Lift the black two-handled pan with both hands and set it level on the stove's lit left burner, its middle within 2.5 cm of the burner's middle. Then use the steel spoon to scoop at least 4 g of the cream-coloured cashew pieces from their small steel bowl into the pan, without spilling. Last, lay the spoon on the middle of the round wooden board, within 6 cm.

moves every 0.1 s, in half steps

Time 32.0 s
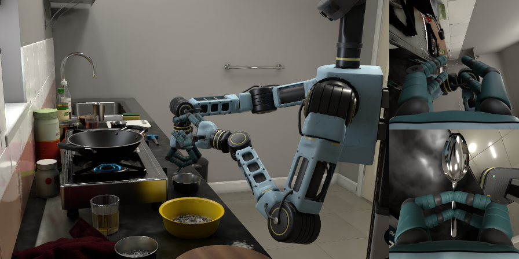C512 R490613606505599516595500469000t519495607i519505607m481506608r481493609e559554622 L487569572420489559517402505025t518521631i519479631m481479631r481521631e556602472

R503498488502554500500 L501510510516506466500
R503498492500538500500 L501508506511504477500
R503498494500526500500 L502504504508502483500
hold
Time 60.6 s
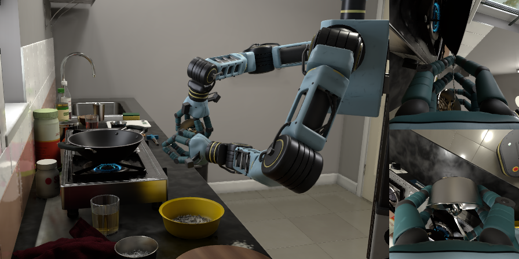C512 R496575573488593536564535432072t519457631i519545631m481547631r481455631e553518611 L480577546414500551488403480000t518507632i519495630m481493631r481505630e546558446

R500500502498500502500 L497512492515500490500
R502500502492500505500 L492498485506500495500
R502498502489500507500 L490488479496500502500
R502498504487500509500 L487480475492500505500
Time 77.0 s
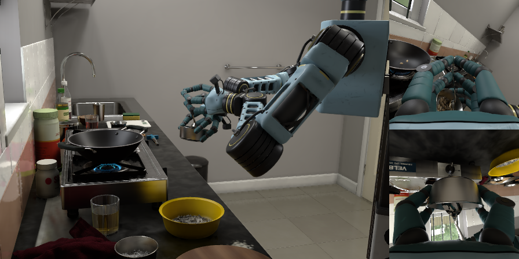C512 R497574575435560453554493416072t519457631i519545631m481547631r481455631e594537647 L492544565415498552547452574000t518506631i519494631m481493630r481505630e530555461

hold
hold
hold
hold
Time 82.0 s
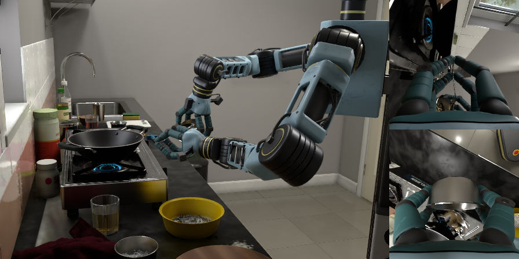C512 R495575574477595518561529426072t519457631i519545631m481547631r481455631e559522622 L476571538414501551493401490000t518506631i519494631m481493630r481505630e543551439

R509496507464500524500 L512426515453498531500
R507496507457500529500 L517414524444500536500
R507498507451500530500 L522410532438500541500
R507498507449500532500 L526412539436500541500
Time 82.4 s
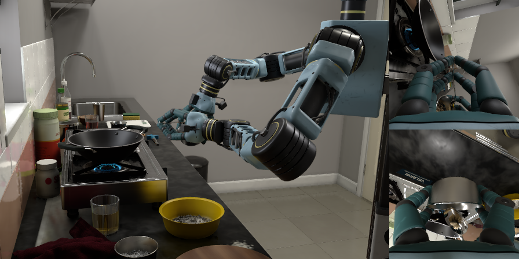C512 R496574574463593497557520420072t519457631i519545631m481547631r481455631e568527633 L478558541413499550512403520000t518506631i519494631m481493630r481505630e539549439

R507498507449500532500 L531416545436500543500e459494533
R507498507449500532500 L536422552436500543500
R507498507449500532500 L541430560434500541500
R507498505449498532500 L543436566434500541500
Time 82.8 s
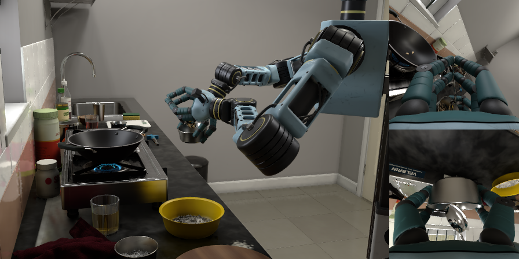C512 R496574575447579471554506416072t519457631i519545631m481547631r481455631e582533642 L483544550414497550534423554000t518506631i519494631m481493630r481505630e533549446

R507500505449498532500e580526531 L546444569434500541500
R507502505449500532500 L550450573434502543500
R505502506449500532500 L553458577434502543500e460504589
R506502503449500532500 L553468581434502541500e462500597
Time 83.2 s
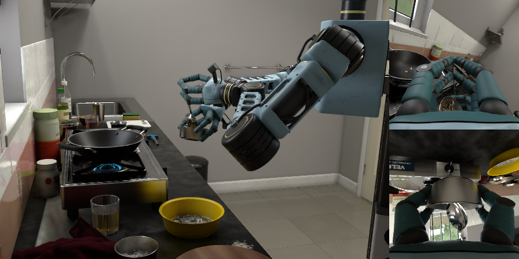C512 R497573575434557450555491417072t519457631i519545631m481547631r481455631e595538647 L491536562414496552549460577000t518506631i519494631m481493630r481505630e526551459

R506502499449498532500e532494515 L553478581436500541500e467496600
R504502502453502529500e493450525 L551488577440500539500
R499502510459504529500 L548496571444502536500m501529481r501476485
R500504514459504527500e457440511 L546504569443502534500
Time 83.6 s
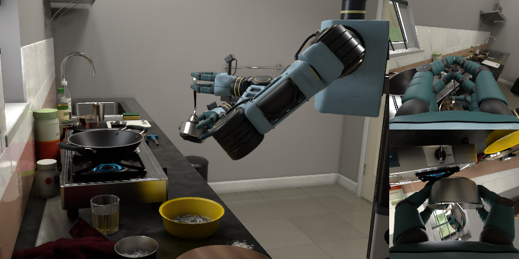C512 R497573575427528438558478421072t519457631i519545631m481547631r481455631e596533650 L499533576415496553553502585000t518506631i519494631m481493630r481506630e521550476

R503502508457500529500e465480496 L548514573440502537500
R508502501453498529500e472518481 L551524575438500539500
R508502497451498532500 L553534575436500541500
R506502499455498529500 L545540565440500539500
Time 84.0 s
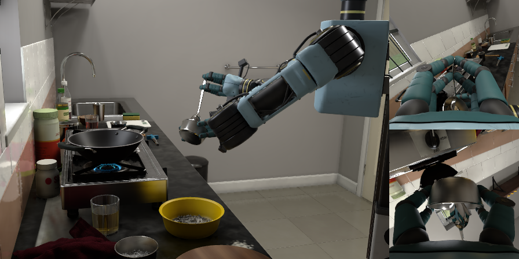C512 R497574576424499435562468429072t519457631i519545631m481547631r481455631e591532648 L507537589416496554548543577000t518506631i519494631m481493630r481506630e521548491

R506502497460500525500 L536542548447502532500
R504502498470500519500 L521540528458502525500e500488532
R504502496479500514500 L509534509472502517500
R502500496487500509500 L502524496
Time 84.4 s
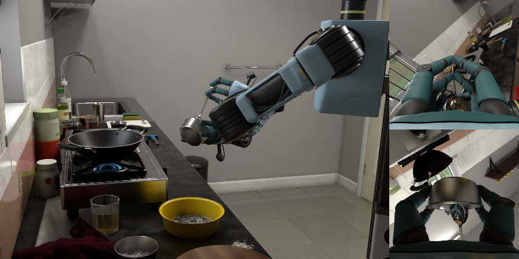C512 R497574577426476437567462436072t519457631i519545631m481547631r481455631e588539643 L512544596417497555538569561000t518506631i519494631m481493630r481506630e521547498

R502498498491500505500 L495514489498500500500
R500498498 L492504483507500493500
L490496479517500488500
L487494475523500485500m500527482
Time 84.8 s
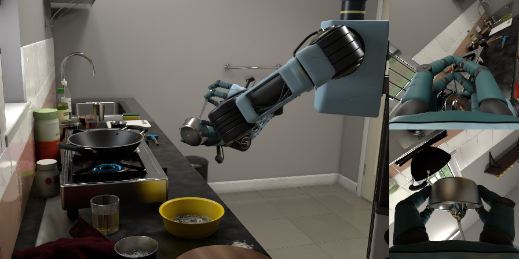C512 R497574576427472438568461438072t519457631i519545631m481547631r481455631e588540642 L511545595417497556539568562000t518505631i519493631m481494630r481507631e521547496

L487496473524500483500
L489498475523500485500t500478487r501474484
L492504483519500488500
L497508488515500492500
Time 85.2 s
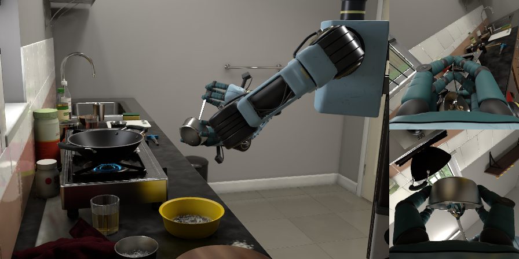C512 R497574576427472438568461438072t519457631i519545631m481547631r481455631e588540642 L509545591417497556546554571000t518505631i519493631m481494630r481507631e521549491

L499514494509500495500
L502514498508500497500e502502500
L502516500506500497500
L502514500506500497500
